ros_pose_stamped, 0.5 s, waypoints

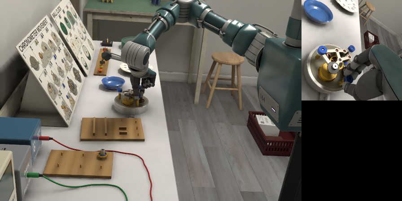R 445 -279 73, -2 -8 -100, -38 -92 8, 9, tips 16 32 124, 24 56 125, 6 56 125, -10 40 62, -21 39 56. Camera 600 920 623, -15 -89 -43, -99 13 8
pose: {position: {x: 0.4445, y: -0.2789, z: 0.0729}, orientation: {x: 0.980, y: -0.196, z: -0.005, w: 0.040}}
gripper: {position: 0.0093}
thumb: {thumb_x: 0.0155, thumb_y: 0.0320, thumb_z: 0.1242}
index: {index_x: 0.0235, index_y: 0.0563, index_z: 0.1255}
middle: {middle_x: 0.0060, middle_y: 0.0563, middle_z: 0.1254}
ring: {ring_x: -0.0096, ring_y: 0.0404, ring_z: 0.0622}
little: {little_x: -0.0206, little_y: 0.0391, little_z: 0.0561}

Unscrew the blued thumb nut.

pose: {position: {x: 0.4428, y: -0.2791, z: 0.0726}, orientation: {x: 0.958, y: 0.286, z: 0.013, w: 0.036}}
gripper: {position: 0.0000}
thumb: {thumb_x: 0.0143, thumb_y: 0.0434, thumb_z: 0.1204}
index: {index_x: 0.0219, index_y: 0.0481, index_z: 0.1226}
middle: {middle_x: 0.0060, middle_y: 0.0483, middle_z: 0.1223}
ring: {ring_x: -0.0096, ring_y: 0.0404, ring_z: 0.0581}
little: {little_x: -0.0209, little_y: 0.0402, little_z: 0.0520}
